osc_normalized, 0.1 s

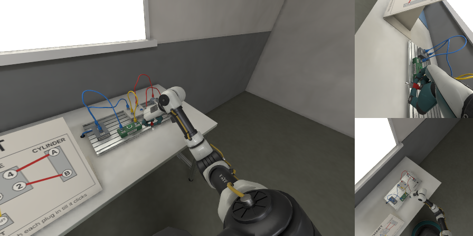R 560 -321 73, 22 -12 -97, 48 88 0, 1, tips 17 35 105, 19 59 108, 7 43 64, -9 41 58, -21 41 52. Base. Head -41 36. Camera 112 -62 565, 55 -53 -65, -65 -76 7

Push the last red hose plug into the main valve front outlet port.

[0.060, -0.046, 0.030, -0.016, -0.089, 0.074, 1.00, 0.000, 0.000, 0.000, 0.000, 0.000, 0.000, 0.000, 0.000, 0.000, 0.000, 0.000, 0.000, 0.000, 0.000, 0.000, 0.000, 0.000, 0.000, 0.000, 0.000]
